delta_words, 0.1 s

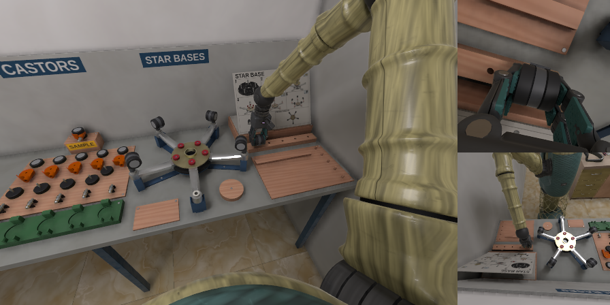R 142 560 729, -1 100 5, -97 0 -24, 44. Base. Head -24 42. Camera 625, 0 66 75, 100 0 0

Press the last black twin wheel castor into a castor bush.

R up 25 tipaway 1 ccw 1 close 19 B500500500 E501500
